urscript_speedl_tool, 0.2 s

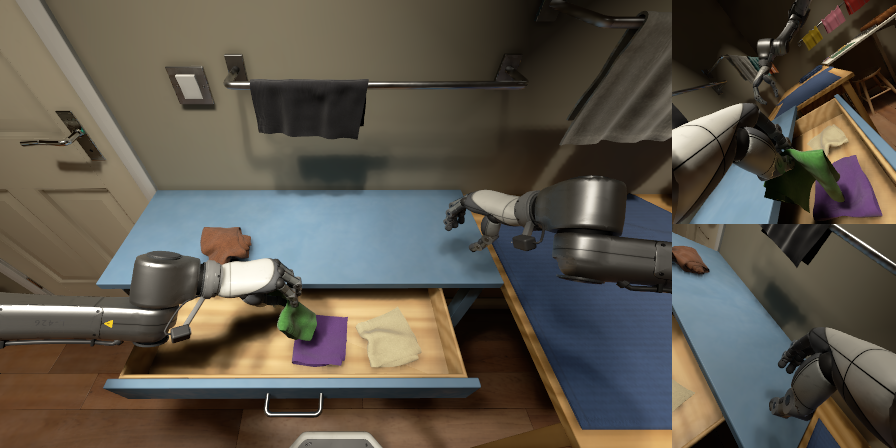R 274 463 396, -6 99 11, -47 -12 88, 47, tips 13 19 134, 25 83 136, 7 83 135, -11 83 132. L -95 525 276, 43 90 11, -87 44 -22, 0, tips 17 -43 134, 25 -58 136, 6 -59 135, -11 -52 132. Base. Head 0 47. Camera 1411, 0 73 68, 100 0 0

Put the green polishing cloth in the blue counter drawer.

speedl(in_tool([0.000, 0.000, 0.000, 0.00, 0.00, 0.00]), a=5) # right
rq_move(138) # right
set_thumb([0.000, 0.000, 0.000]) # right
set_index([0.000, 0.000, 0.000]) # right
set_middle([0.000, 0.000, 0.000]) # right
set_ring([0.000, 0.000, 0.000]) # right
speedl(in_tool([0.007, 0.065, 0.028, 0.00, 0.21, 0.34]), a=5) # left
rq_move(255) # left
set_thumb([0.000, 0.005, -0.004]) # left
set_index([0.000, 0.000, 0.000]) # left
set_middle([0.000, 0.000, 0.000]) # left
set_ring([0.000, 0.000, 0.000]) # left
set_base([0.000, 0.000, 0.00])
set_head([0.00, 0.00])
